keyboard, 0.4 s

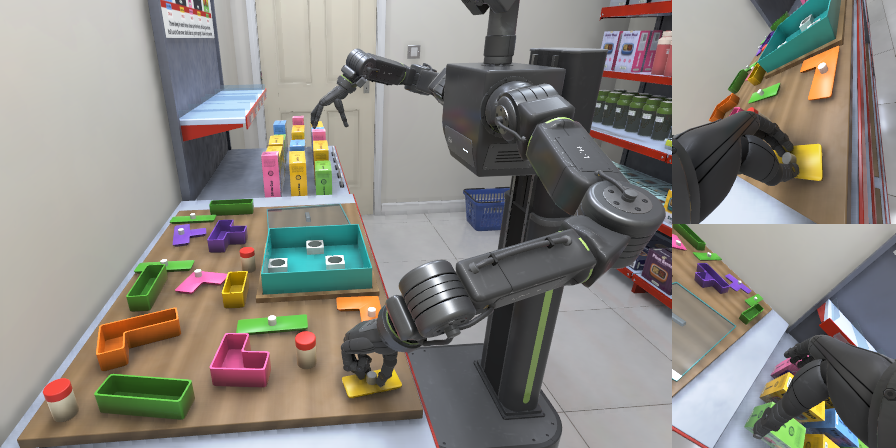R -22 248 1343, 0 100 0, -100 0 -7, 81, tips 13 -10 103, 18 89 104, 3 90 105, -11 90 102, -24 88 86. L 45 451 481, 0 100 -1, 76 -1 -65, 16, tips 13 -25 105, 20 -54 105, 5 -54 105, -8 -34 55, -17 -33 50. Base. Camera 490, -1 40 92, 100 2 0

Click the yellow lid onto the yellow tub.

L> x10 thumb 0 -1 -1 index 0 7 0 middle 0 1 0
